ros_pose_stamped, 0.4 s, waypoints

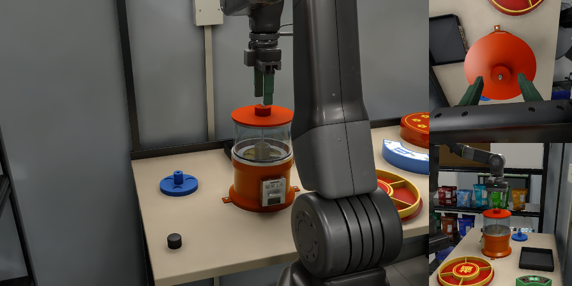R 296 -425 1076, 0 0 -100, -56 83 0, 62. Camera 35 536 1364, 35 -86 -38, -93 -37 -3
pose: {position: {x: 0.2965, y: -0.4247, z: 1.0764}, orientation: {x: -0.290, y: 0.957, z: 0.000, w: 0.000}}
gripper: {position: 0.0616}

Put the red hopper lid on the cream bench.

pose: {position: {x: 0.2969, y: -0.4252, z: 1.0473}, orientation: {x: -0.290, y: 0.957, z: 0.000, w: 0.000}}
